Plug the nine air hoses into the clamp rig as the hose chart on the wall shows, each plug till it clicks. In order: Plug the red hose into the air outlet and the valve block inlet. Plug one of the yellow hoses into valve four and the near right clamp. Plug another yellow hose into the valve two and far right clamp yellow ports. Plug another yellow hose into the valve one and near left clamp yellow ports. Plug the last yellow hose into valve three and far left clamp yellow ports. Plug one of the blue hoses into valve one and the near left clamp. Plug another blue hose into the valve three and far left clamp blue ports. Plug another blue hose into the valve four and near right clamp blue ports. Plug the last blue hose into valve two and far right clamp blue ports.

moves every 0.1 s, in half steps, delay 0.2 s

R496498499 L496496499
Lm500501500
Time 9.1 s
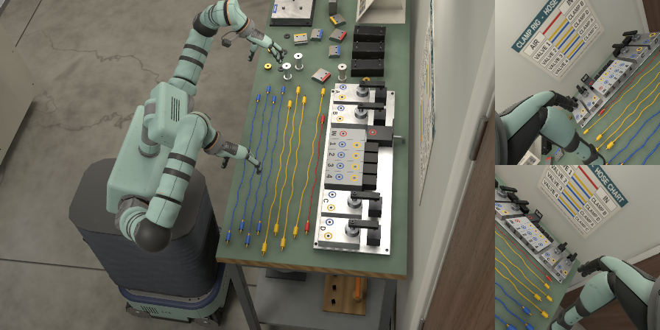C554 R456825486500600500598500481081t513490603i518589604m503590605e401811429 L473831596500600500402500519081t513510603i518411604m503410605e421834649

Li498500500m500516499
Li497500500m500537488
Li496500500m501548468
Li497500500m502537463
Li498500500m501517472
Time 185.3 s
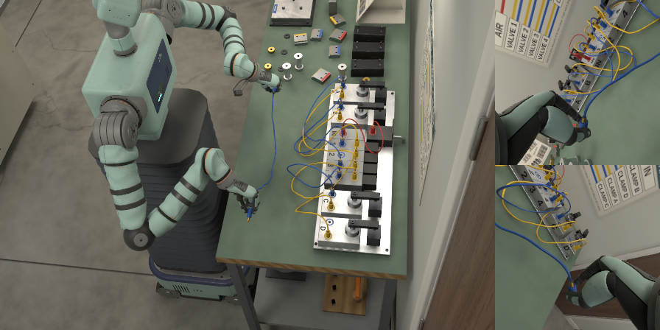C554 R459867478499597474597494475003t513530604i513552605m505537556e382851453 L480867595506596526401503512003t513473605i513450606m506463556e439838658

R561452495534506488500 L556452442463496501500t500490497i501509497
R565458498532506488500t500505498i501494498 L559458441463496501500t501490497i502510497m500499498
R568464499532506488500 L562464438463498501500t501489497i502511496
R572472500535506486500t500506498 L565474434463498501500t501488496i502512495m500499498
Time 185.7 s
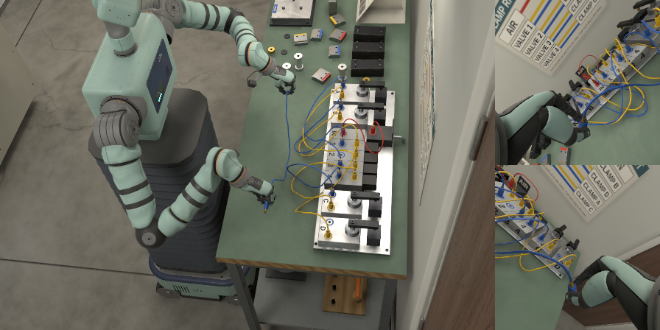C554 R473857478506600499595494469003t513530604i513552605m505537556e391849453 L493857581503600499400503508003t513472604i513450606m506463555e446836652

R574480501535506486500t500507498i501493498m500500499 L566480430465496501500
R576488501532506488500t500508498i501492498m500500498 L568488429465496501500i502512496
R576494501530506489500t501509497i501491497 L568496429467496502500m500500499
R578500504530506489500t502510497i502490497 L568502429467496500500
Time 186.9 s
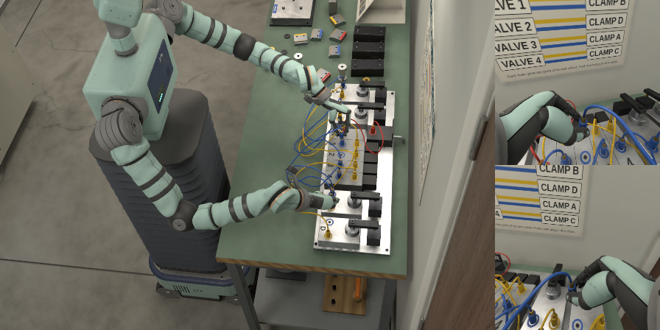C554 R517869481530575559589499455002t512530604i514551605m505537553e409851466 L530868540500575434400500500003t512472604i514450606m506462553e454840622

R494554492505502497500 L495554505492498500500
R492532481502502499500 L497532503t502491497i501510496
R490516477 L498516501t502493498i501507498
R492504483t501507498i500493498 L498506501t501494498i500505498m500500501
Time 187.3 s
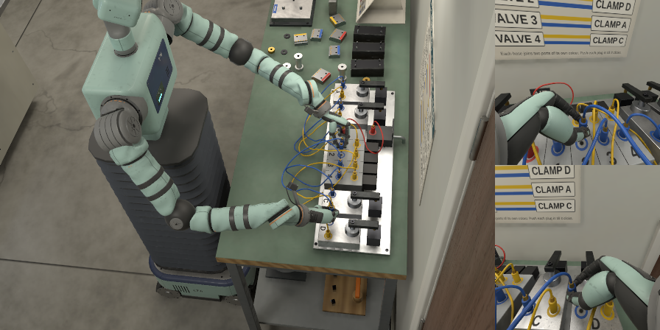C554 R516881479533570563589500454002t512530604i514551605m505537553e407853468 L530881540500571429400500499003t513472604i513451606m506462553e451843620

R495498495t501504499i499496499 Lm500501502
Ri500496499m500500502 Lm500501503
hold
Rm500500502
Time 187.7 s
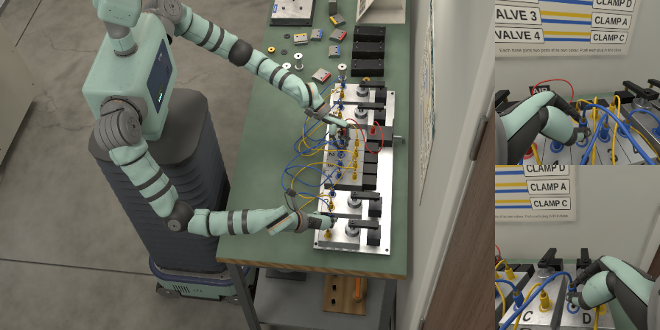C554 R515882476533571563589499454003t512529604i513552605m505537553e406853467 L530882540501571429400500499003t513472604i513450606m506463555e451844620

hold
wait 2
L497496503
hold
hold
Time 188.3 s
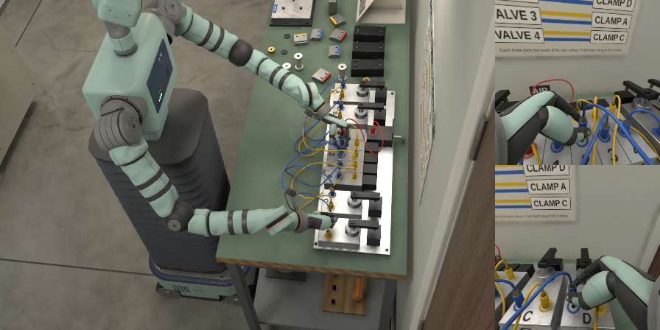C554 R515882476533571563589499454002t512529604i513552605m505537555e406853467 L530882540501571429400500499003t513472604i513450606m506463556e451844620

hold
R495500503 L498500499
R491504504 L498504499
R493504502 L498504499
R496504501 L498502501
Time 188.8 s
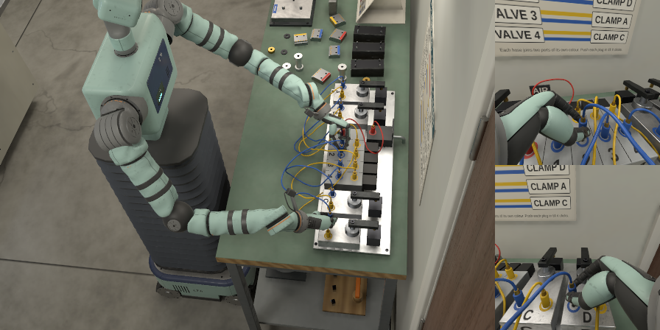C554 R514882477533571563589499454002t512529604i513552605m505537555e405853467 L530883540501571429400500499003t513472604i513450606m506463556e451844620

R498504501 L498502501
R498504501 L498504501
R499502502 L498504501
R500502500 L496502501
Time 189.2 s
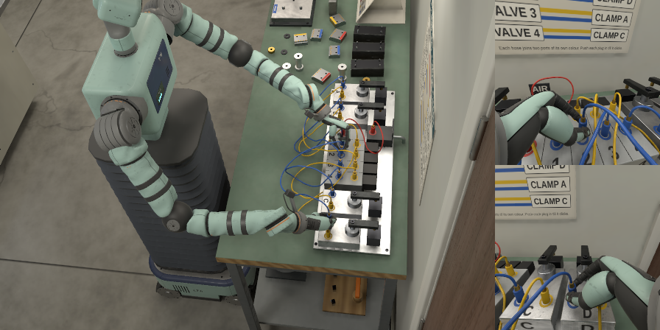C554 R514884477533571563589499454002t512529604i513552605m505537555e405853467 L530884540501571429400500499003t513472604i513450606m506463556e450844619

hold
Rt501506499i501495499m500500501 L498500501
Rt501507498i501493498
Rt501508498i501492498m500500499 Li501507498
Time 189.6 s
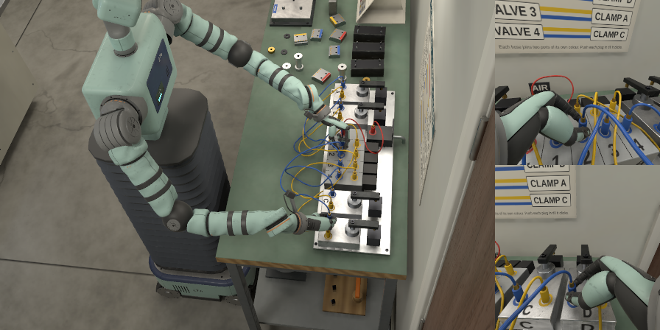C554 R514884477533571563589499454002t513529604i513552605m505537555e405853467 L529885540501571429400500499003t513472604i513450606m506463556e450844619

Rt501509497i501491497 Lt500493498i501508498
Rt501515495i502485495 Lt501488496i502513496
R498498499t502523490i503478490 Lt502481493i504519493m500500499
R499500498t503524489i504477489m500501499 L500502500t502477490i504524489m500499498
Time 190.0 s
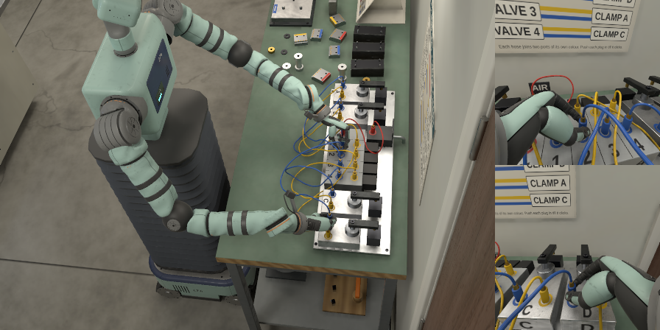C554 R514884476533571563589499454001t513530604i514551605m505537554e406853467 L529885540501571429400500499003t513472604i513450606m506463556e450844619

R499506498 L500506500t502479491i501521490
R500508500m500501499 L500508500t502477490i496522489m500499498
R500512500 L500512500t504477490i500524488
L500512500
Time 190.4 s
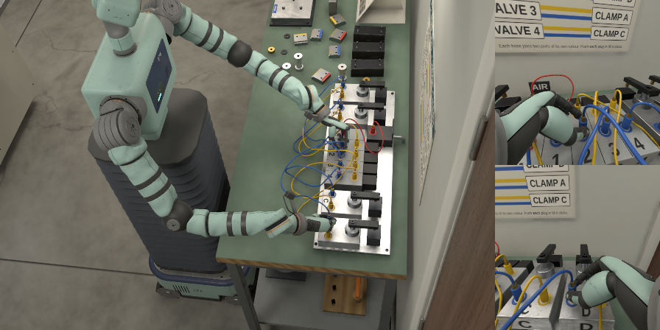C554 R514885476534570563589499454001t513531604i513551605m505538553e406853467 L529885540501570429400500499001t512470604i515451606m506462554e450844619

R499508502
R499502502 L498504499
R498500501 L498500499
R498498501
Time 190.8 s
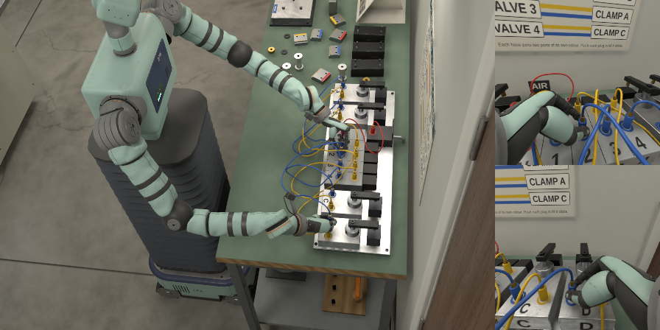C554 R514886476533570563589499454001t514531604i513551605m505538553e406853467 L530886540501570429400501499002t513471604i515451606m506462553e450844619

L498500499
hold
hold
R499498502497500503500t502520491i504479491 L498500501504500501500t502488496i501513496
R499498502492500506500t500509496i502489496m500500503 L498500499510500501500t500501500i500501500
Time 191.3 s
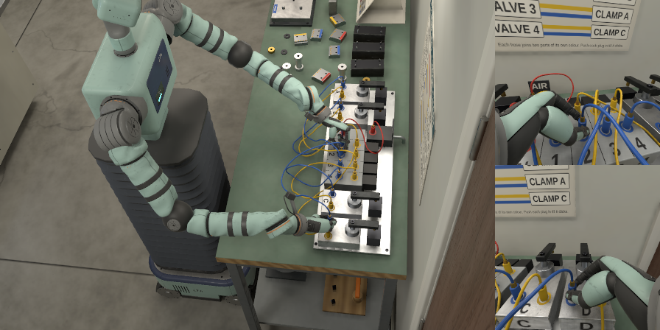C554 R514886476533571563589499454001t514531604i513551605m505538553e406853467 L530886540501571429400500499002t513471604i514451606m506462553e450844619

R499498504485498509500t499497500i500500499m500498505 L498498499516500500500i500499500
R501496504480498511500t499492500i500505500m500499505 L497496497522500502500t500502500i500499500
R501492504476500512500t499492500m500500504 L499490496529500501500t500502500i500498500
R500486506472500513500t499493501i499505501m500500503 L499486498531500500500t500502500
